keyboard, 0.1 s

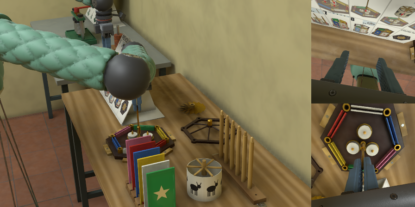R -102 761 1578, 0 100 0, -99 0 -16, 5. L -236 648 1925, 0 100 0, 33 0 -94, 50. Base. Camera 920, -2 43 90, 100 4 0

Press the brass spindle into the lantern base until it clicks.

R> f3 x5
